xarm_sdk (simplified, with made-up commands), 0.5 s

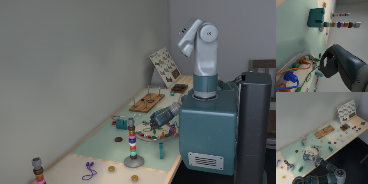R 359 -385 67, 70 -27 -66, 36 93 0, 0, tips 18 40 107, 19 51 109, 6 45 63, -10 43 56, -22 42 51. Base. Camera -61 842 699, 35 -88 -32, -93 -35 -6
arm.set_servo_cartesian([359.4, -385.3, 66.6, 179.8, 48.8, 158.8])
arm.set_gripper_position(0)
arm.move_thumb(17.9, 40.0, 106.6)
arm.move_index(19.1, 50.9, 108.7)
arm.move_middle(6.2, 44.7, 62.6)
arm.move_ring(-10.1, 43.5, 55.7)
arm.move_little(-21.9, 41.8, 50.8)
base.move(0.0, 0.0, 0.0)

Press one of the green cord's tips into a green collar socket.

arm.set_servo_cartesian([364.1, -381.7, 62.6, 180.7, 49.1, 159.5])
arm.set_gripper_position(2)
arm.move_thumb(19.0, 53.0, 98.6)
arm.move_index(22.3, 37.8, 98.7)
arm.move_middle(6.1, 44.5, 63.2)
arm.move_ring(-10.2, 43.7, 55.5)
arm.move_little(-21.4, 41.6, 51.2)
